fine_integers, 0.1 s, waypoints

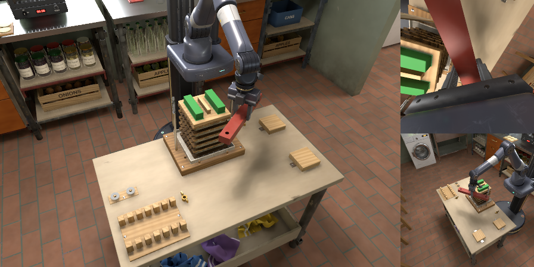R 610 -60 298, 5 0 -100, 81 59 4, 44. Base. Camera 1336 -583 1055, -64 31 -70, 42 91 1
61026,-6022,29829,14014,27631,377,4370,0,0,0

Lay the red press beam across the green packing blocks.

56599,-9967,35796,17424,25603,552,3377,21,52,1
